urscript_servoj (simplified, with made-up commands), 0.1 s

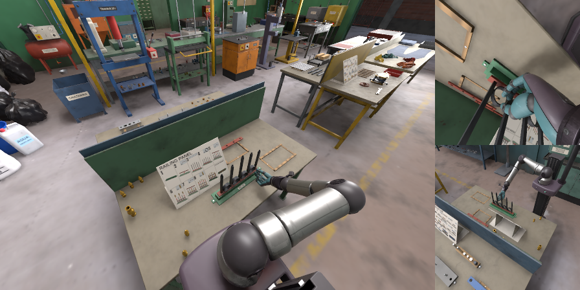R joints 98 87 35 82 37 26 45, 399 -433 105, 99 10 -3, -3 0 -100, 12, tips 15 33 124, 23 60 125, 7 61 125, -10 40 66, -21 39 59. Torso joints 836. Base. Head -31 45. Camera 10 108 964, 61 -36 -71, -52 -86 0
servoj([1.7177, 1.5256, 0.6083, 1.4265, 0.6545, 0.4620, 0.7827])
rq_move(223)
set_thumb([0.015, 0.033, 0.124])
set_index([0.023, 0.060, 0.125])
set_middle([0.007, 0.061, 0.125])
set_ring([-0.010, 0.040, 0.066])
set_little([-0.021, 0.039, 0.059])
set_torso([0.836])
set_base([0.000, 0.000, 0.0000])
set_head([-0.5423, 0.7844])

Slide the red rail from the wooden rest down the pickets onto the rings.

servoj([1.7277, 1.5225, 0.6040, 1.4300, 0.6517, 0.4707, 0.7791])
rq_move(222)
set_little([-0.021, 0.040, 0.059])
set_head([-0.5409, 0.7847])
